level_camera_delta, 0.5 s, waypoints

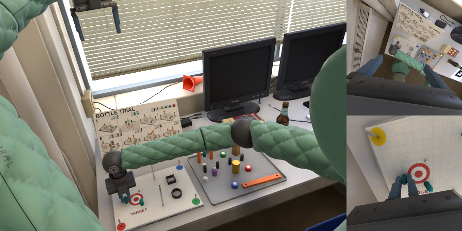R -279 812 658, 0 100 0, 94 0 33, 17. L -256 172 804, 0 100 0, 89 0 46, 110. Base. Camera 1585, -5 54 84, 100 10 0

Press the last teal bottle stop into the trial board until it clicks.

R500488500500500500512 L500499499500500500500 B500500500
